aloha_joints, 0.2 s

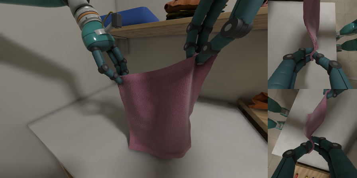R joints 117 47 -87 107 109 -69 55, 404 6 1068, 9 18 -98, 88 44 16, 0, tips 0 -7 147, 12 6 147, -12 6 148. L joints 68 81 -56 117 110 -66 46, 400 188 998, 3 -48 -88, -100 3 -5, 0, tips 0 6 147, 12 -7 148, -12 -7 148. Torso joints 484. Base. Head 26 24. Camera 191 40 1075, 82 40 -41, 43 -90 0
[1.194, 1.410, -0.974, 2.046, 1.923, -1.149, 0.803, 0.00, 0.000, 0.006, 0.147, 0.012, -0.007, 0.148, -0.012, -0.007, 0.148, 2.035, 0.818, -1.516, 1.860, 1.898, -1.209, 0.953, 0.00, 0.000, -0.007, 0.147, 0.012, 0.006, 0.147, -0.012, 0.006, 0.148, 0.484, 0.000, 0.000, 0.000, 0.450, 0.421]

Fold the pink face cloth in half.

[1.233, 1.419, -0.981, 2.073, 1.888, -1.197, 0.855, 0.00, 0.000, -0.008, 0.140, 0.012, 0.004, 0.143, -0.012, 0.005, 0.143, 2.033, 0.826, -1.529, 1.891, 1.879, -1.178, 1.072, 0.00, 0.000, 0.006, 0.141, 0.012, -0.003, 0.143, -0.012, -0.005, 0.143, 0.484, 0.000, 0.000, 0.000, 0.450, 0.421]
